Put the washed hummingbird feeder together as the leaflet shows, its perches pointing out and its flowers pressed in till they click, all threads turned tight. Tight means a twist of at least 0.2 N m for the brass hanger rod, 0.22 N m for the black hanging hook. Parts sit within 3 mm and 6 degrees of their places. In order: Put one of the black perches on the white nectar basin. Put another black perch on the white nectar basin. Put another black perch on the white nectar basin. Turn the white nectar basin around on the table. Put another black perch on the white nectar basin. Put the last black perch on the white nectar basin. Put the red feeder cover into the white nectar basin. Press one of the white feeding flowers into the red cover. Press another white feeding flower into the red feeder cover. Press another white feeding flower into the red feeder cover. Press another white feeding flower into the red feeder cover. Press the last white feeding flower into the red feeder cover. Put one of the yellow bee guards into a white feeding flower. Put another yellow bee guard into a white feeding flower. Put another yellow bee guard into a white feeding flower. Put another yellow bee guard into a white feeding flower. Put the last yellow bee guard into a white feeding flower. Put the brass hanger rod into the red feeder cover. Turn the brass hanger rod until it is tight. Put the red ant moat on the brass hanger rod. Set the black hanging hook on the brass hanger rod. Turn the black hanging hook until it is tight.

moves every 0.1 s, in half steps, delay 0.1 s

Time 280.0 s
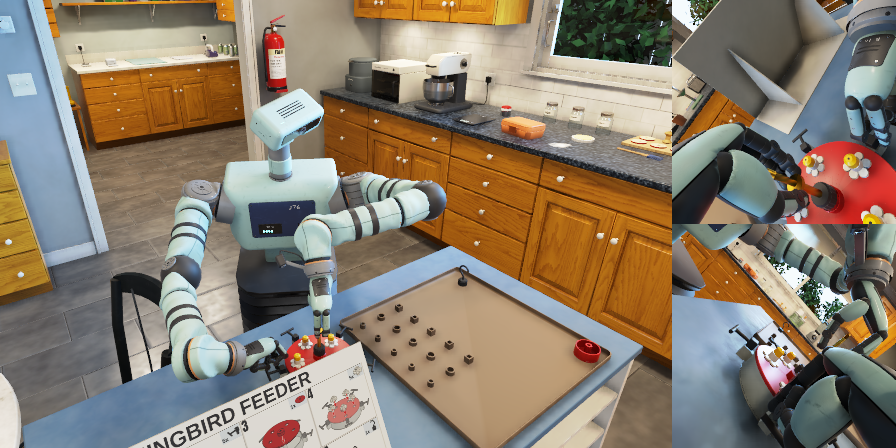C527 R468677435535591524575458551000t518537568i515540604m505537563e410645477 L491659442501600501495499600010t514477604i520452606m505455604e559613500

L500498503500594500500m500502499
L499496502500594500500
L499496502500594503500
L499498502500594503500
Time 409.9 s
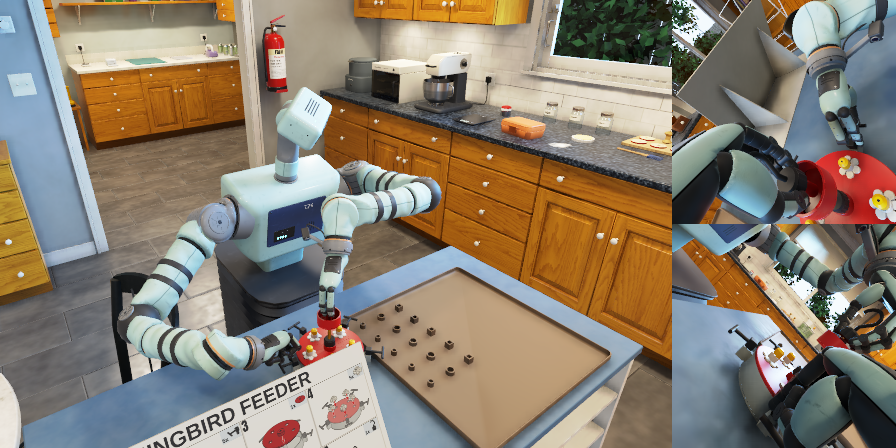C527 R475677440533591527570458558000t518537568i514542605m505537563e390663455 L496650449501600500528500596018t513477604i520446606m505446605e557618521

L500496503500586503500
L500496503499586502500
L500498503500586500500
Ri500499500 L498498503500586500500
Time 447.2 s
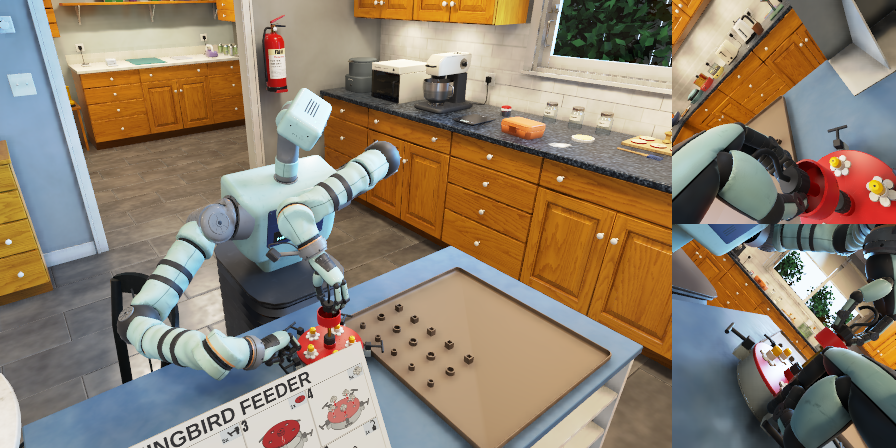C527 R475677440533591527570458558000t518537568i515538604m505537563e390663455 L497650452500600501419500558017t512478604i520447605m505449604e528591520

Lm499510496
hold
hold
R499496504
R498496506
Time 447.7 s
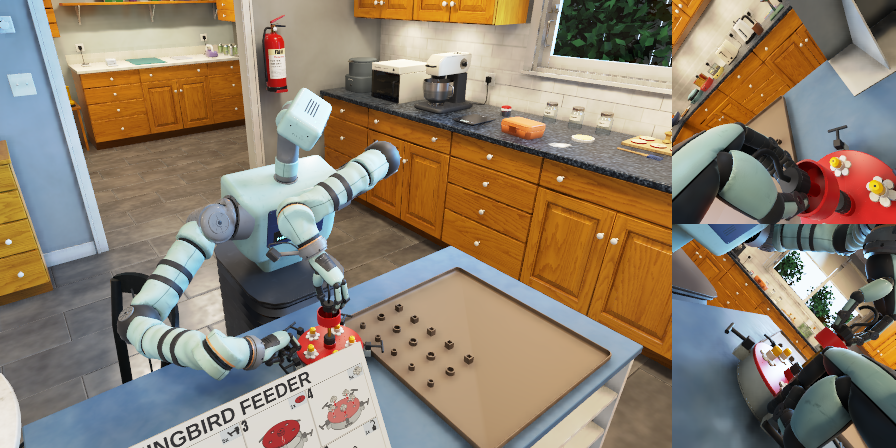C527 R475677440533591527570458558000t518537568i515538604m505537563e390663455 L497650452500600501419500558017t512478604i519447605m505450605e528591520

Le513524490
Le520540483
Le523548482
R499498504 Le516542485
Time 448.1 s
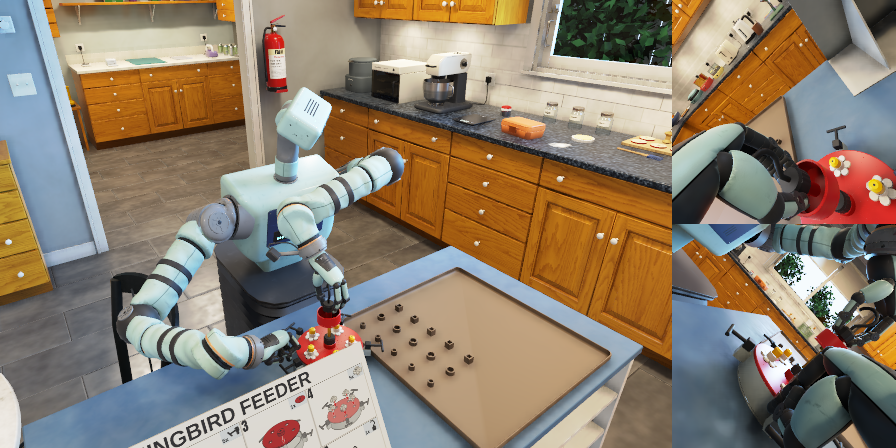C527 R474677441533591527570458558000t518537568i515538604m505537563e390663456 L497650452500600501419500558017t513478604i519447605m505450605e532597517

R496496505500498500500 L500494503t501479493i499512496m500509496
R493496502500496500500 L497492500
R493496500500494500500 L491492498t501478492i498512495
R492496497500492500500 L486492495t502475491i498514495m500511495
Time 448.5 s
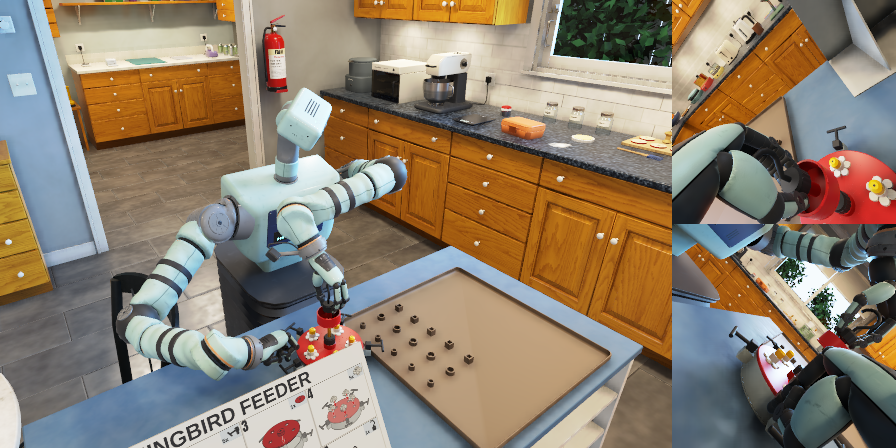C527 R473677440532590528568457560000t518537568i515538604m505537563e389663455 L496650451500600501419500558017t512478604i520447605m505450605e532599516

R492496494499492502500 L483492492t503472489i497515494m500512494
R490498493499492502500 L483494492t503471488i497516494m500513493
R494498495500494500500 L486496495
R500496497500496500500 L490494497
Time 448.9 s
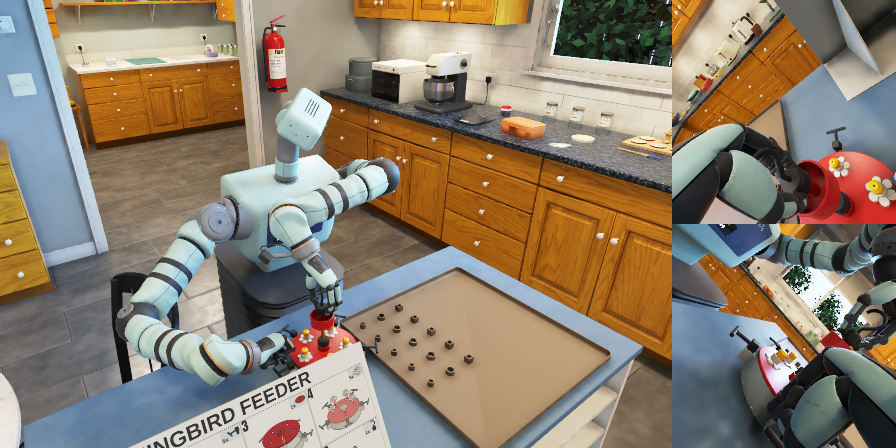C527 R471677438530591530564457564000t518537568i515538604m505537563e391661454 L493650448500600501419500558016t512477604i519447605m507450605e527600515

R501496498 L496496499
R503496500 L500498503
hold
hold
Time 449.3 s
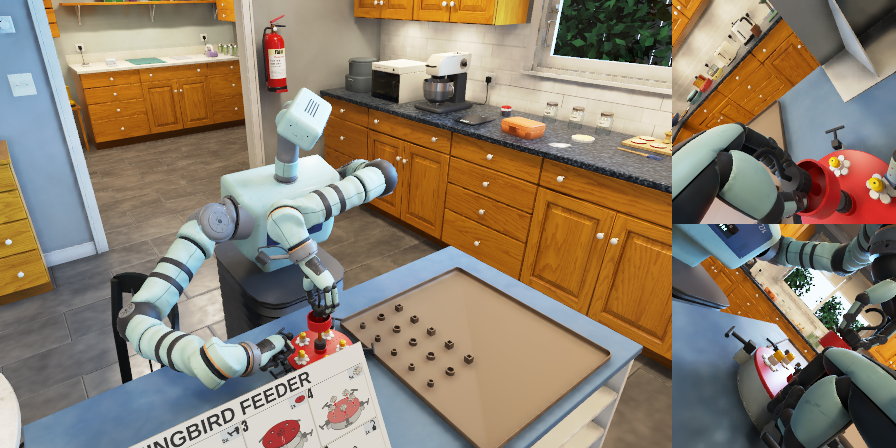C527 R472677437530591530564458564000t518537568i515538604m505537563e392660453 L492650448500600501419500558016t512477604i519447605m507450605e527600515

hold
L500496503497522500500
L500498503497546500500
L503498502499554502500
L503496502500554500500
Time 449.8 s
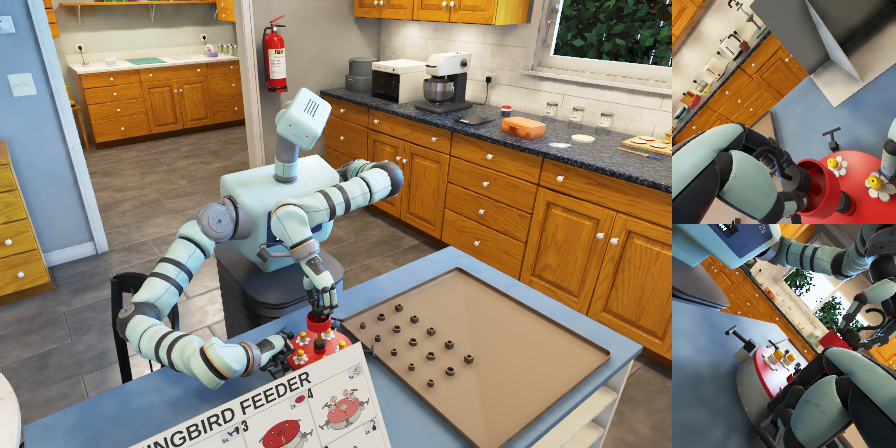C527 R472677437530591530564458564000t518537568i515538604m505537563e392660453 L492650448500600499434501575015t513477604i519447605m507451604e535604515

L502496504500554500500e550550500
L500496503500552500500
L500496503500532500500
hold
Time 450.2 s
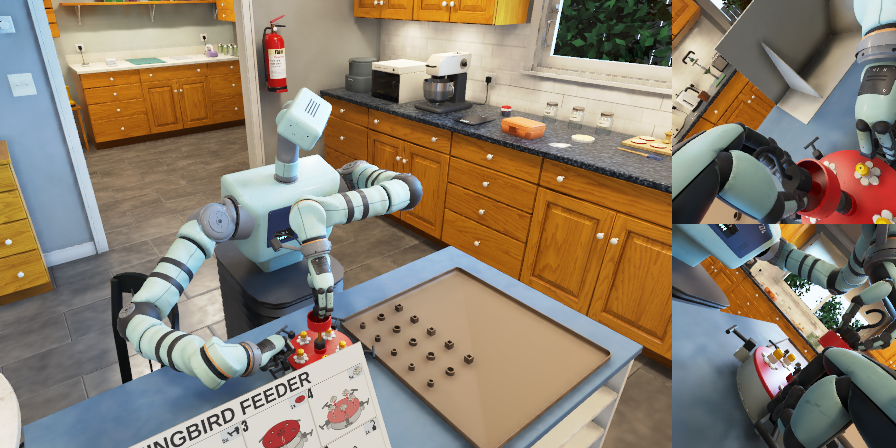C527 R472677437530591530564458564000t518537568i515538604m505537563e391660453 L492650448500600500468500595015t513477604i519447605m507451604e544612516

hold
L500496503500528500500
L500496503500558500500
L503496502499568502500
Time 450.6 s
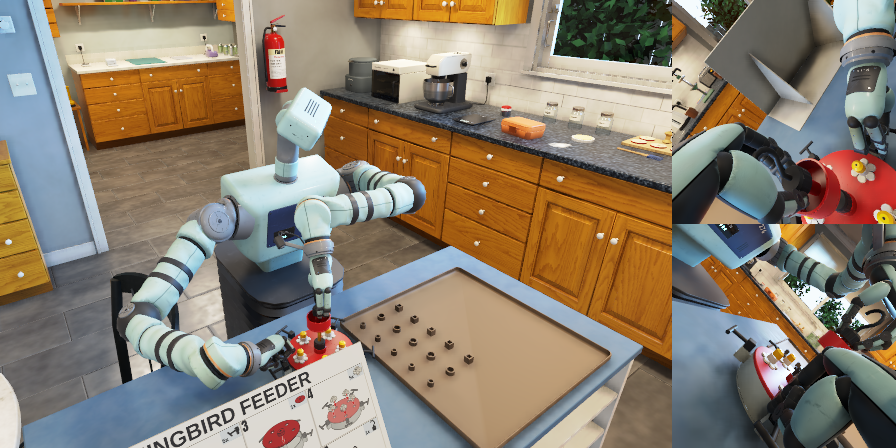C527 R472677437530591530564458564000t518537568i515538604m505537563e391660453 L492650448500600500489500599015t513477604i519447605m507451604e549617517

L503496502499568502500
L500496503500568500500
L499496502500564500500
L499496502500540500500
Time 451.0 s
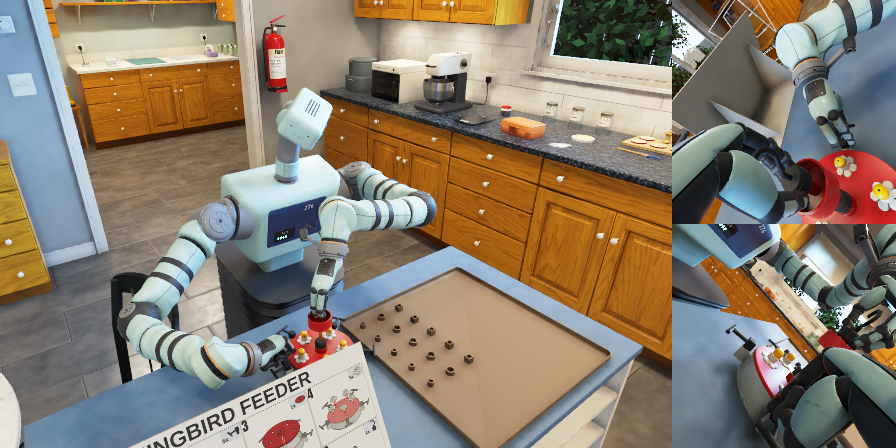C527 R472677437530591530564458564000t518537568i515538604m505537563e391660453 L492650447500600500534500594015t513477604i519447605m507451604e553626518

hold
hold
hold
L499496504500530500500m498511494
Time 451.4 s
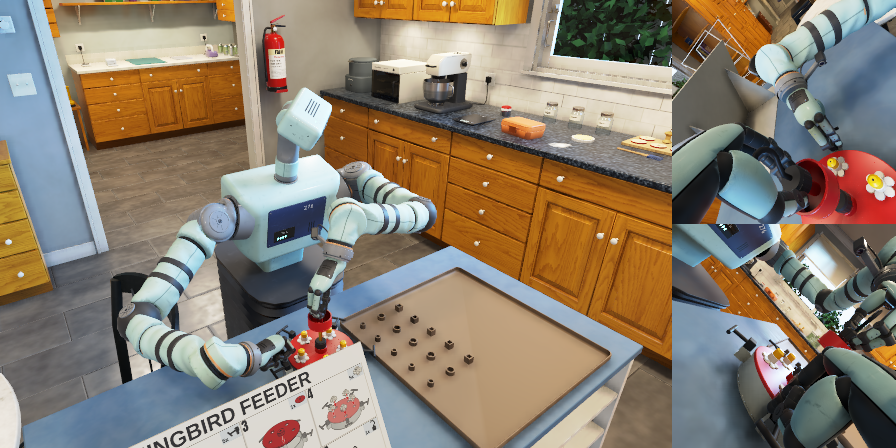C527 R472677437530591530564458564000t518537568i515538604m505537563e391660453 L492650447499600500544500590015t513477604i519447605m507451604e553627518

L500496503500558500500
L500496503500566500500
L500496503498568499500
L499496502497570500500
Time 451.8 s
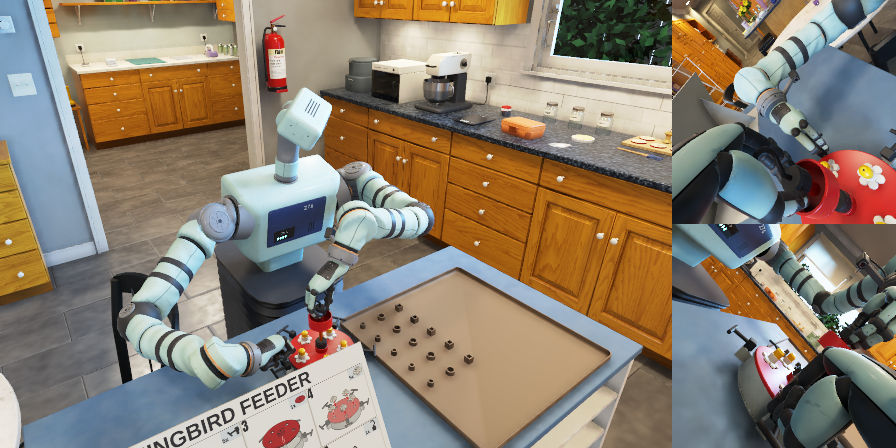C527 R472677437530591530564458564000t518537568i515538604m505537563e391660453 L492650447500600501577500564015t513477604i519447605m506451604e550631516

L498496503500564500500
L499496504500538500500
hold
L501496506498502499500
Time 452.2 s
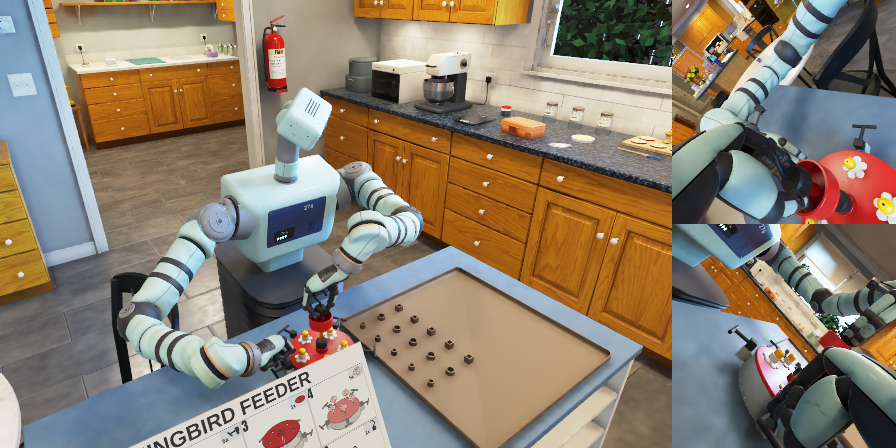C527 R472677437530591530564458564000t518537568i515538604m505537563e391660453 L492650447499600500595501532015t513477604i519447605m506451604e544631514

hold
L500496503500500500500
L500496503500504500500
L499496504500522500500
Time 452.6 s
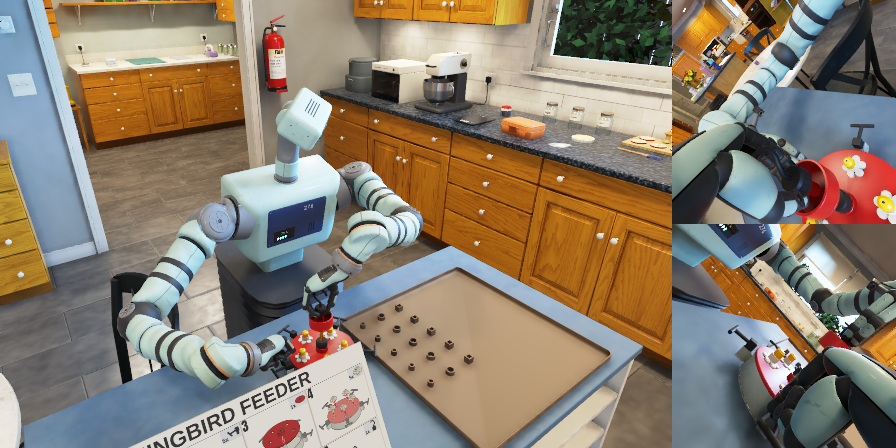C527 R472677438530591530564458564000t518537568i515538604m505537563e391660453 L492650447499600500595501531015t513477604i519447605m506451604e544631513

L499496504500544500500t501472488i499517493m498511495
L498496503500554500500
L498496503498550499500
Ri499503501 L499496504498530499500i496515493m500508496
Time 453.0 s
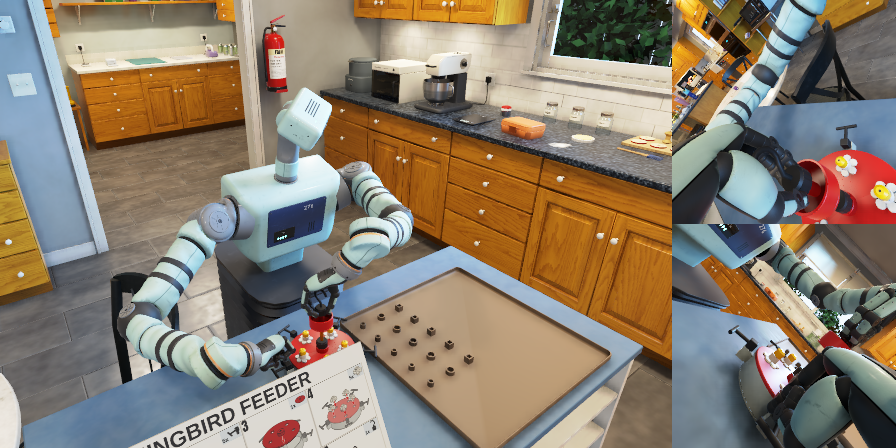C527 R472677437530591530564458564000t518537568i515538604m505537563e391660453 L492650447499600501600501499013t512476604i522447605m505453604e532627510

hold
hold
Ri499503501 Lt503471488i495520493m499509497
hold
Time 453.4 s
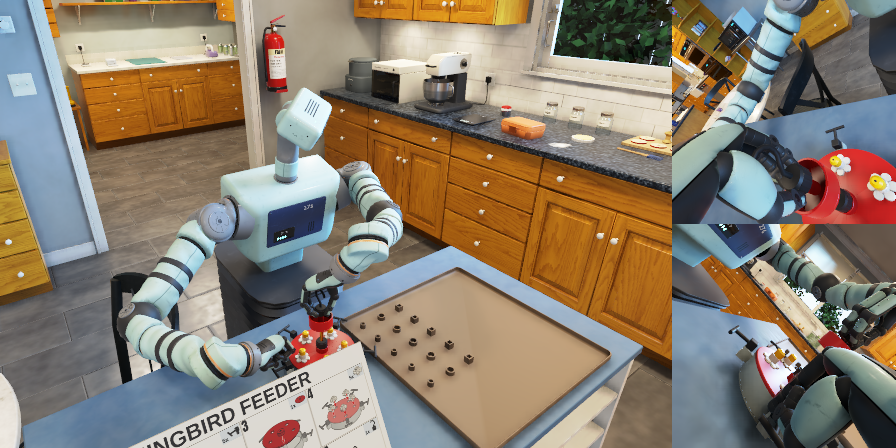C527 R472677438530591530564458564000t518537568i514540605m505537563e391660453 L492650447499600500600501491012t511475603i522446605m505453604e530626510

L500498507t503478492i496516495m500507497
Lt501493498i499505498m501502499
L501498506500502500500t501500499i501499499m501499499
Ri500499500 Lt500501499i501498499m500498499
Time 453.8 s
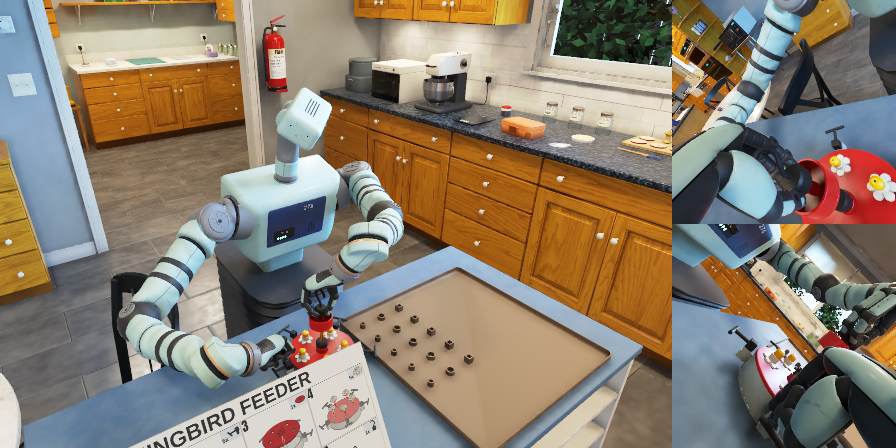C527 R472677437530591530564458564000t518537568i514542605m505537563e391660453 L491650447499600500600501491014t511476604i522446605m505454605e530625510

Lt500501500i500498500m500497500
Lt500502500i500498500m500497500
Ri500499500 Lt500505500i500495500m501491501
Lt501509501i499490500m501482501
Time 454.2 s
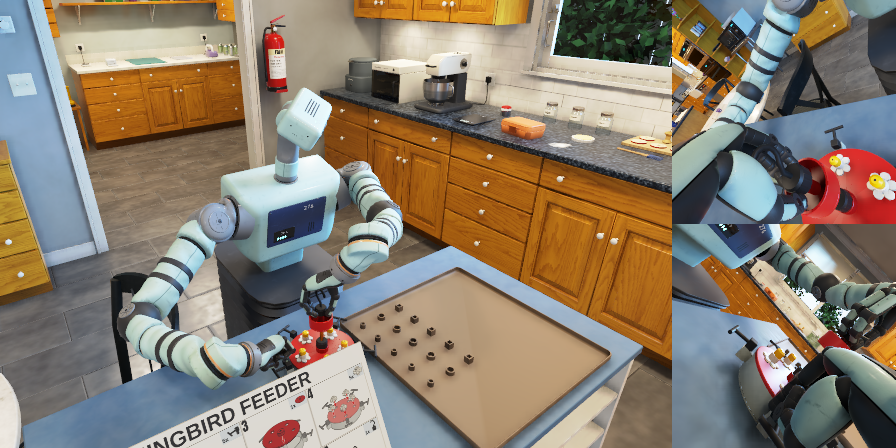C527 R472677438530591530564458564000t518537568i514541605m505537563e391660453 L492650447499600501600501490019t511478603i522443605m505451604e530626510

Lt501507501i498493500m500482501
Lm500491500
Lm500499500
hold
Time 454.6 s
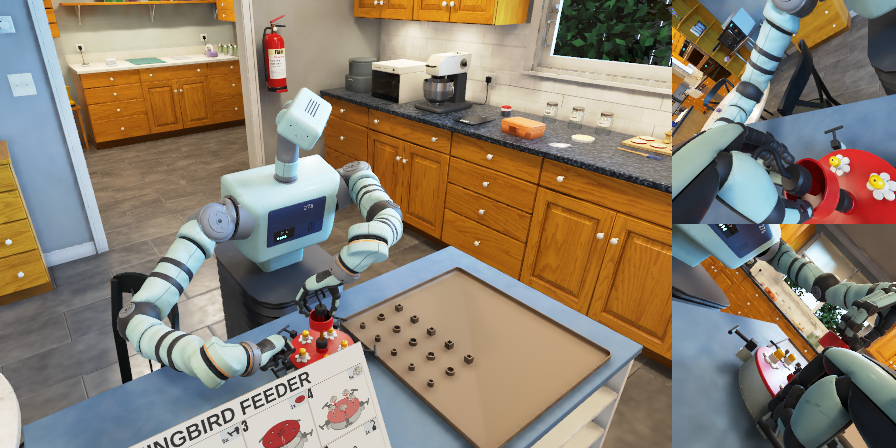C527 R472677438530591530564458564000t518537568i514540605m505537563e391660453 L492650447499600501600501490039t512486604i520435605m505434605e530626510

L501498506500494500500
L503496510500464497500
L505496516500432497500
L507496518500414500500
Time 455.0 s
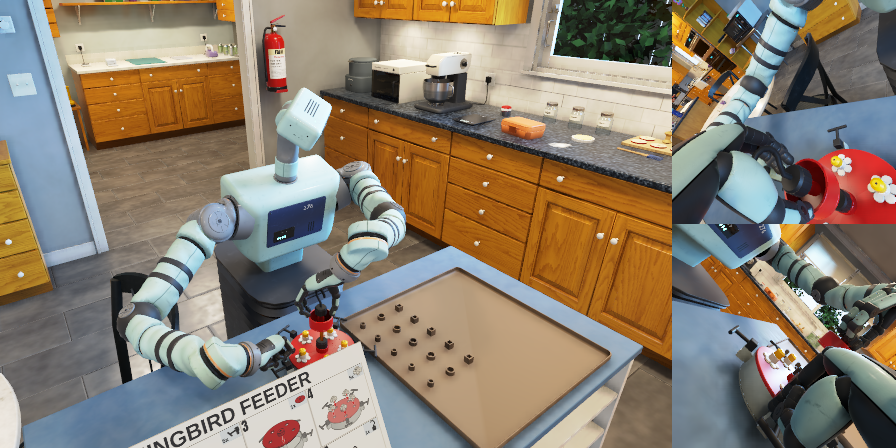C527 R472677437530591530564458564000t518537568i514540605m505537563e391660453 L492650447501600501600499509038t512486604i520435605m506435605e541630512

L503496512499400502500
L498496506499390502500
L498496503499388502500
L498496503499388502500
